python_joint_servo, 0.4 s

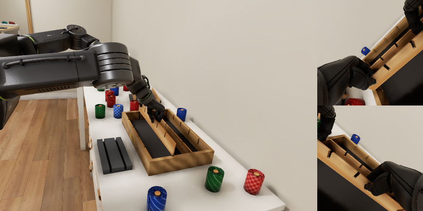R joints 101 7 -118 80 65 -56 89, 607 39 102, 1 4 -100, 100 0 1, 0, tips 13 32 104, 19 44 105, 5 44 105, -9 36 47, -18 35 43. L joints 106 42 -123 98 60 -50 72, 606 207 108, 1 4 -100, -100 -1 -1, 0, tips 13 -32 104, 19 -44 105, 5 -44 106, -8 -33 51, -17 -33 46. Torso joints 722. Base. Camera 301 -706 488, 37 86 -36, 93 -36 9
right.servo_j([1.762, 0.116, -2.056, 1.397, 1.132, -0.978, 1.557])
right.gripper.move(0.000)
right.move_thumb(0.013, 0.032, 0.104)
right.move_index(0.019, 0.044, 0.105)
right.move_middle(0.005, 0.044, 0.105)
right.move_ring(-0.009, 0.036, 0.047)
right.move_little(-0.018, 0.035, 0.043)
left.servo_j([1.857, 0.736, -2.151, 1.708, 1.043, -0.877, 1.253])
left.gripper.move(0.000)
left.move_thumb(0.013, -0.032, 0.104)
left.move_index(0.019, -0.044, 0.105)
left.move_middle(0.005, -0.044, 0.106)
left.move_ring(-0.008, -0.033, 0.051)
left.move_little(-0.017, -0.033, 0.046)
torso.move(0.722)
base.move(0.000, 0.000, 0.000)

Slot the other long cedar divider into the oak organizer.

right.servo_j([1.749, 0.117, -2.056, 1.384, 1.125, -0.964, 1.556])
right.move_thumb(0.020, 0.070, 0.079)
right.move_index(0.014, 0.022, 0.093)
right.move_middle(0.003, 0.026, 0.092)
left.servo_j([1.846, 0.727, -2.150, 1.692, 1.037, -0.873, 1.256])
left.move_thumb(0.019, -0.071, 0.078)
left.move_index(0.014, -0.024, 0.094)
left.move_middle(0.003, -0.021, 0.091)
left.move_ring(-0.008, -0.033, 0.048)
left.move_little(-0.017, -0.034, 0.043)
